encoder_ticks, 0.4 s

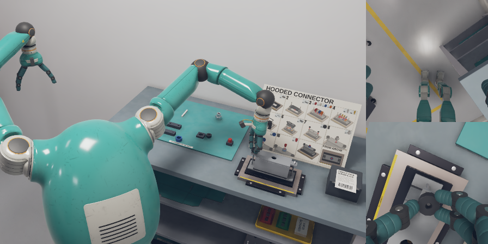R joints 124 84 87 101 70 84 45, -77 -640 122, 1 1 -100, 91 -41 1, 16, tips 0 -17 145, 12 17 146, -12 16 146. L joints 129 45 -75 64 -72 108 -40, 552 98 273, 0 0 -100, 0 -100 0, 126, tips 0 75 145, 12 -74 147, -12 -74 147. Torso joints 435. Base. Camera -999 208 1031, 73 -40 -55, -46 -89 4
3462,3009,3034,3192,2845,3002,2562,16,0,-17,145,12,17,146,-12,16,146,3514,2562,1197,2774,1234,3274,1597,126,0,75,145,12,-74,147,-12,-74,147,435,0,0,2048

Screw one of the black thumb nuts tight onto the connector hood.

3400,3004,3063,3200,2865,3025,3132,2,0,6,133,12,-2,138,-12,-5,137,3514,2562,1197,2775,1234,3274,1598,126,0,75,145,12,-74,147,-12,-74,147,435,0,0,2048
